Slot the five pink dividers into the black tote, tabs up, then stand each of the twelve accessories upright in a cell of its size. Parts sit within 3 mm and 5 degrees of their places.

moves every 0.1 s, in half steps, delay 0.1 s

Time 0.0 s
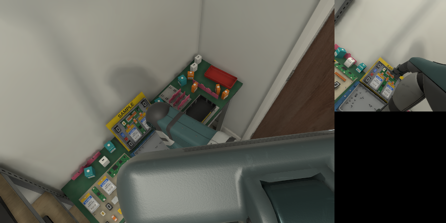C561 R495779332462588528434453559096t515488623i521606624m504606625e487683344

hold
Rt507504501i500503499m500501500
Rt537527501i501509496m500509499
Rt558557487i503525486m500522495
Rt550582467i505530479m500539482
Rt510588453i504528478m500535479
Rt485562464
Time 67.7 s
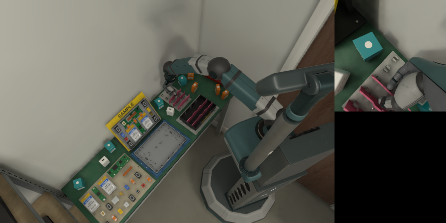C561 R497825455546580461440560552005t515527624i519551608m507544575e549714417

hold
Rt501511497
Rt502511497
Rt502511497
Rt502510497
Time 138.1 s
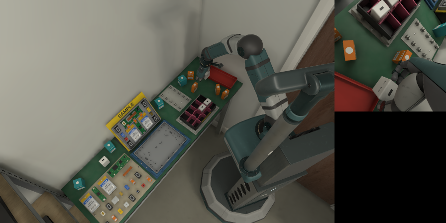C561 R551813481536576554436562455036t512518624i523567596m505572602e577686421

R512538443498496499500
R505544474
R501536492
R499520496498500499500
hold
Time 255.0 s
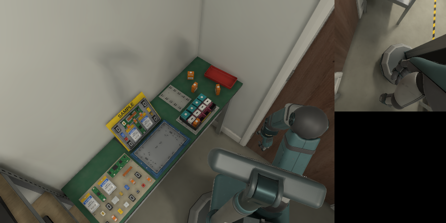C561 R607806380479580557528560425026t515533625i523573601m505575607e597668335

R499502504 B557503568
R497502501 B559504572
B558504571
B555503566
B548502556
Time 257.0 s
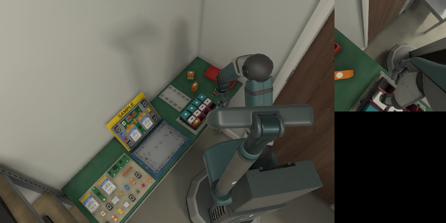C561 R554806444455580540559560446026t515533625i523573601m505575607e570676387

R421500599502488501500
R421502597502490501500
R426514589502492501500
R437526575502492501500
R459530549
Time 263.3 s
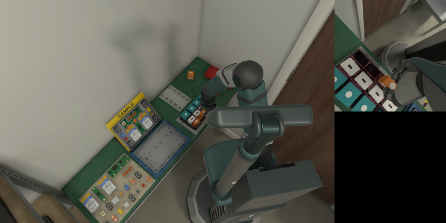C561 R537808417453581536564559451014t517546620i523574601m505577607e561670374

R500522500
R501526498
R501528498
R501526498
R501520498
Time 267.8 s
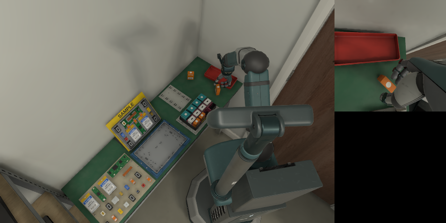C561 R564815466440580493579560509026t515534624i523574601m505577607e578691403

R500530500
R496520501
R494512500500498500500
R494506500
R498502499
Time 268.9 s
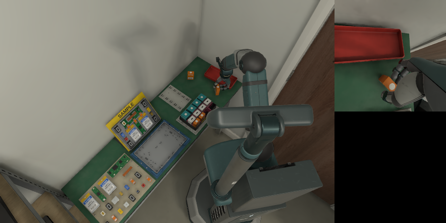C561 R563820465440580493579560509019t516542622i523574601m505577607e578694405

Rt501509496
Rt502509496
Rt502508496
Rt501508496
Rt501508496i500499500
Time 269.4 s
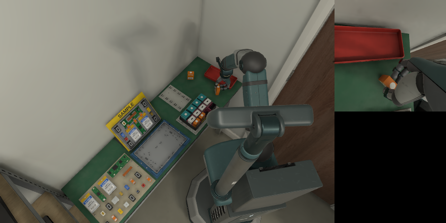C561 R563819465440580493579560509014t517547620i523575601m505578607e578693405

hold
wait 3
R500498500
hold
R500494500
R500492500
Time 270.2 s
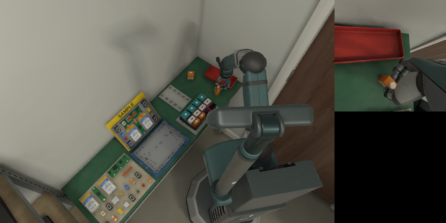C561 R563819465440580493579560509014t517548620i523576601m505578607e578693405

R500486500
R500480500
R499456497500502500500
R495434490500506500500
R485424469500518500500
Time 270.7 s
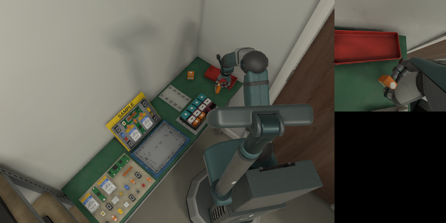C561 R563810465440580494579560508014t517548620i523576601m505578607e578687400

R474430446500532500500
R462454421500548500500
R452478402500558500500
R447492392498560499500
R446498394498558499500
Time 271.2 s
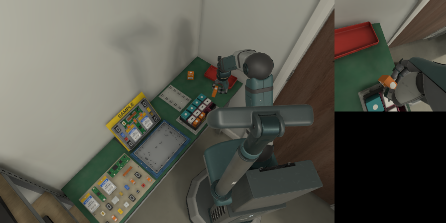C561 R553799445443580520576560475014t517548620i523576601m505578607e573673383

R449500399498552499500
R457500413498544499500
R470500441498530499500
R485502471500516500500
R495502490
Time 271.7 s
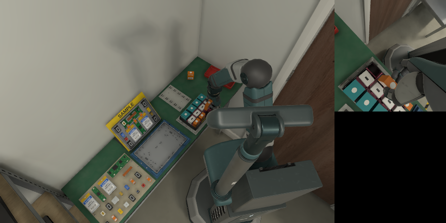C561 R544799427453580537563560451014t517548620i523576601m505578607e568667373

hold
hold
hold
R503514499
R503528497500498500500
R503538499
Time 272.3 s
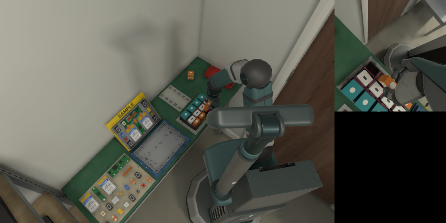C561 R544801426453580537563560451014t517548620i523576601m505578607e567669375

R500536500500498500500
R500530500
R500522500
R500522500
R500526500
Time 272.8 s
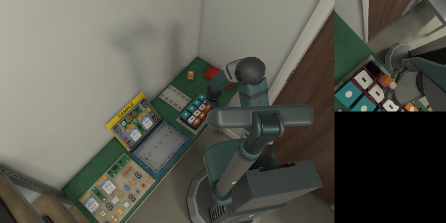C561 R544809426452580537563560452014t517548620i523576601m505578607e565673380

R500528500
R501526498
R501520498
R501514498
R501510498
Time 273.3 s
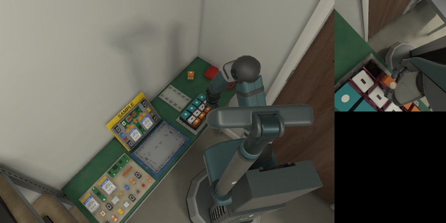C561 R544816426452580537563560451014t517548620i523576601m505578607e563676385

R501506498
hold
Rt502507497
R502500501
hold
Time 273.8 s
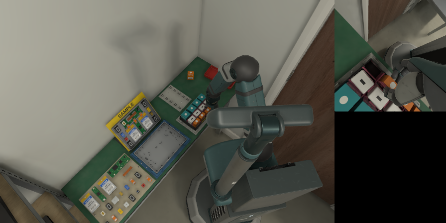C561 R544817426452580537563560452014t517548620i523576601m505578607e563677385

hold
R500500500
Rt500491503i500499500m500499500
Ri500499500m500499500
Rt501491503i500501500m500501500
Rt499491503i500501500m500501500
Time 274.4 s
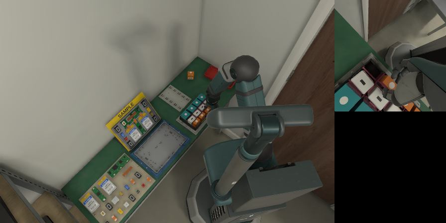C561 R544817426452580537563560452021t517541622i523575601m505577607e563677385

Rt497493502
Rt497497501
hold
Rt500501500
Rt500502500
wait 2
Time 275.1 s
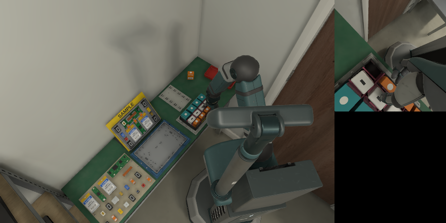C561 R544817426452580537563560452027t515535625i523576601m505578607e563677385

R501486498
R501470503500496500500
R498462516500486500500t500499500
R494464534500472500500
R487478561500452500500
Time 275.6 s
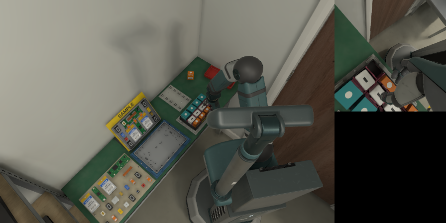C561 R544810429449580532568560458027t515535625i523576601m505578607e565673382

R482492581502434501500t500501500
R479500590502426501500
R478502594502422501500
R476500593504420501500t500499500
R476500593504418499500t500499500
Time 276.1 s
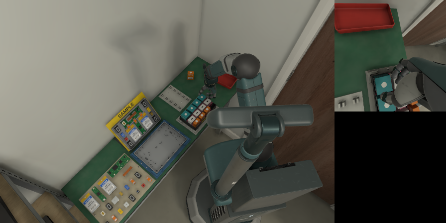C561 R538809450440580495579560509026t515536625i523576601m505578607e565682393

R474500593504418499500
R472500592504418499500
R470500591504416499500
R470500591503414499500t500501500
R470500591503414499500
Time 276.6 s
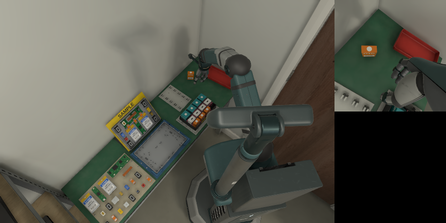C561 R531809473460581456552559562027t515535625i523576601m505578607e562699406

R469500589504414499500
R470502580504420499500t500499500
R474508569504432499500t500499500
R481514548504454499500
R489516526503474499500
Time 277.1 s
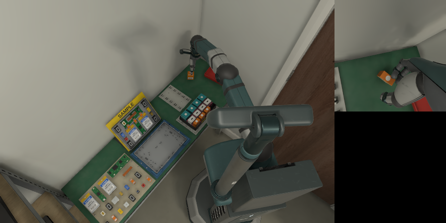C561 R526811491495582443505557582027t515535625i523576601m505578607e558727415

R495510509502490501500t500501500
hold
R499500502
Rt500499500
Rt500499500
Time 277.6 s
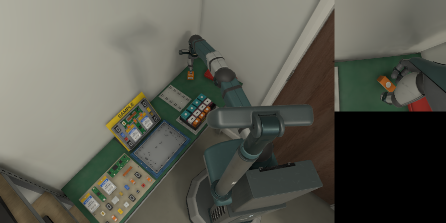C561 R525812492497583444501556583027t515536625i523576601m505578607e557731416

R502502501
R500512500
R501524498t500501500
R501530498
R500526500
R501520498
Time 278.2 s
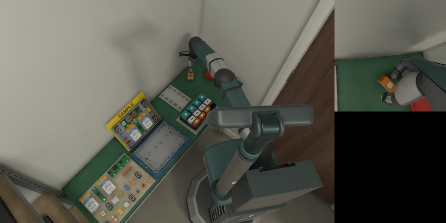C561 R525817492497583444501556583026t515536625i523576601m505578607e557735416

R500512494t500499500
R500504494
hold
hold
Rt500501500
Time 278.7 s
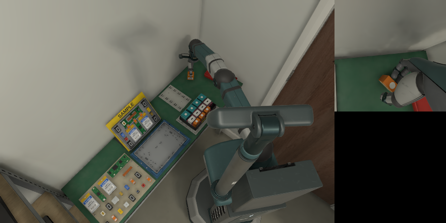C561 R525819491497583444501556583027t515535625i523576601m505578607e557734416

R500500500t501507498
Rt501509497
Rt501509497
Rt501509497
Rt502509496
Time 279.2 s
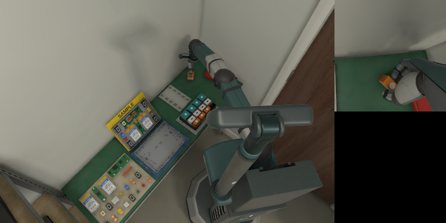C561 R525819491497583444501556583017t516545621i523576601m505578607e557734416

Rt502508496
Rt502508496
Rt501508496
Rt501508496i500499500
hold
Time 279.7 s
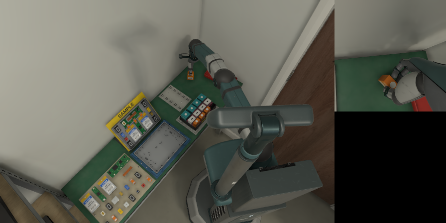C561 R525819491497583444501556583014t517549620i523577601m505579607e557734416

hold
Rt502508496
hold
R500500500
R500498500
R500494500
R500490500
R500486500
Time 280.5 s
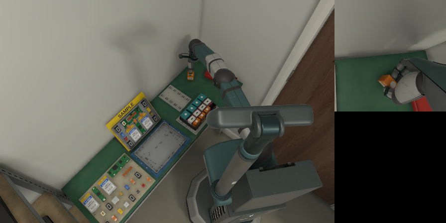C561 R525819491497583444501556583015t518549620i523578601m505580607e557733416

R500478500
R501452498500502500500
R505430493500508500500
R515420476499528502500
R526430456497550501500
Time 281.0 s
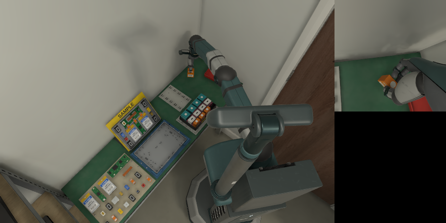C561 R526807490494583444505556583015t518549620i523578601m505580607e558719414

R536452439497570503500
R543478426497584503500
R546494417495592502500
R548500413495594502500
R546502412495592502500
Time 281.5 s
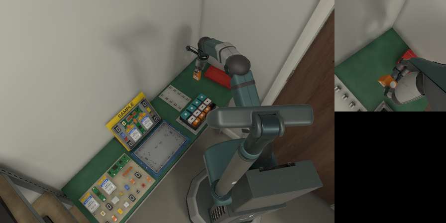C561 R534799473457581460555559560015t518549620i523578601m505580607e565691401

R544502412496592501500
R541502413496590501500
R539502412496590501500
R539502412496588501500
R537502413496588501500
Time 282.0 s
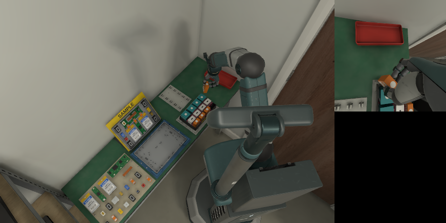C561 R545799452439579503579561499015t518549620i523578601m505580607e570675386

R532502420496580501500
R526502431496570499500
R519500452496548499500
R511500474498526499500
R505500491498510499500
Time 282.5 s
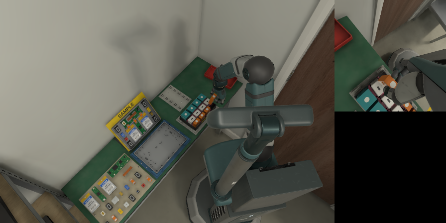C561 R552799437451580535565561454015t518549620i523578601m505580607e572669377

R501502498
hold
hold
R501502503494496498500
R505506504491494497500
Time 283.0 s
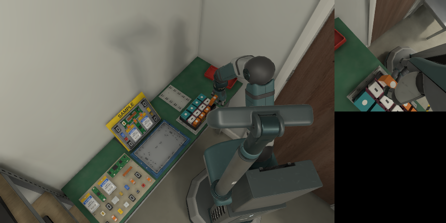C561 R553799436452580536564560452015t518549620i523578601m505580607e572669378

R502516505
R501526503498498499500
R500532500
R500532500
R498528499
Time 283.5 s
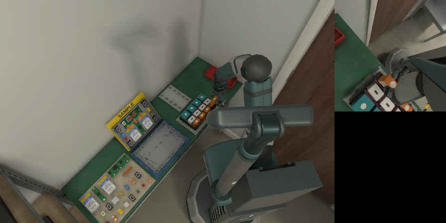C561 R553805436452582531566557451015t518549620i523578601m505580607e571673383

R498522499
R499522497
R500526500
R501528498
R502526501
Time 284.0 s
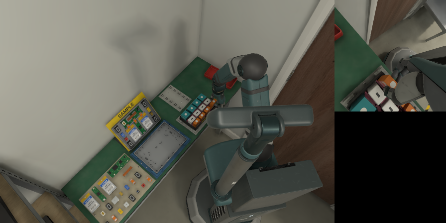C561 R553812436452582531566557451015t518549620i523578601m505580607e569677388

R503520499
R503514499
R500510500
R500506500
R500504500
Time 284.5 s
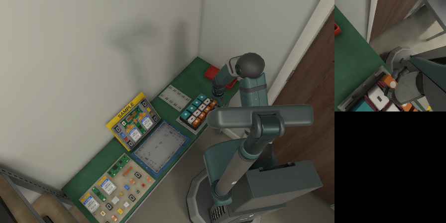C561 R553816436452582531566557451015t518549620i523578601m505580607e569679390

hold
hold
hold
Rt499491503i500499500m500499500
Ri500499500m500499500
Rt499491503i500501500m500501500
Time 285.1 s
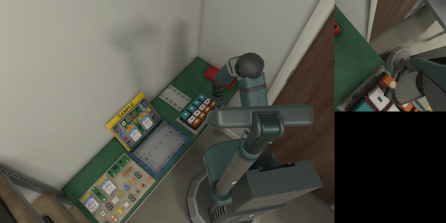C561 R553817436452582531566557451019t517544621i523577601m505579607e568679391

Rt499491503i500501500m500501500
Rt498493502
Rt499497501
Rt499500500
Rt500502500
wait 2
R501492498
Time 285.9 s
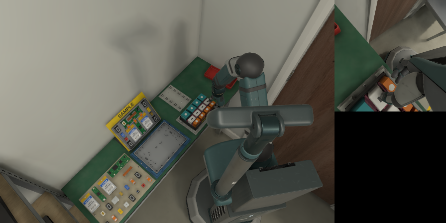C561 R553817436452582531566557451027t515537624i523578601m505580607e568679391

R498482493
R483458481
R463436466502500501500
R435416443504498499500
R415406423504496501500
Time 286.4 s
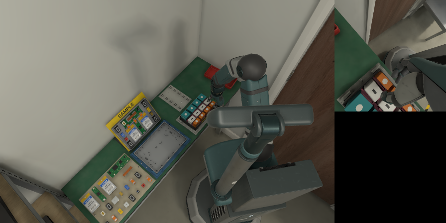C561 R548806431452582532566558452026t516537624i523578601m505580607e567670378

R405404414502494501500
R403408413502492501500
R410428419502490501500
R421448430502492501500
R446474454502494501500
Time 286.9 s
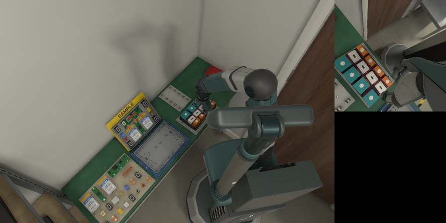C561 R524784410449580531568560458026t516537624i523578601m505580607e568661354

R470490477
R488500492
hold
hold
hold
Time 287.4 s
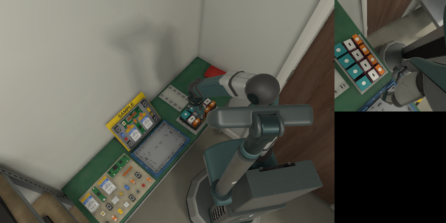C561 R518782405448580531569560459026t516537624i523578601m505580607e568661352

hold
hold
hold
hold
hold
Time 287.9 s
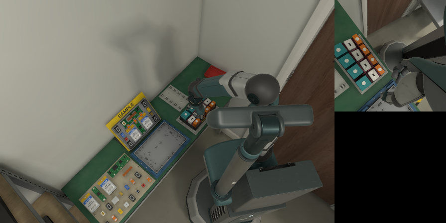C561 R518782405448580531569560459026t516537624i523578601m505580607e568661352

hold
hold
hold
hold
hold
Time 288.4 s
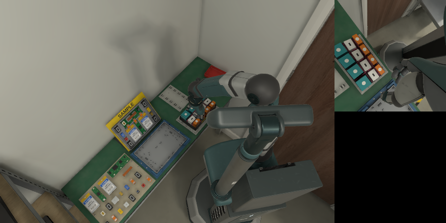C561 R518782405448580531569560459026t516537624i523578601m505580607e568661352

done
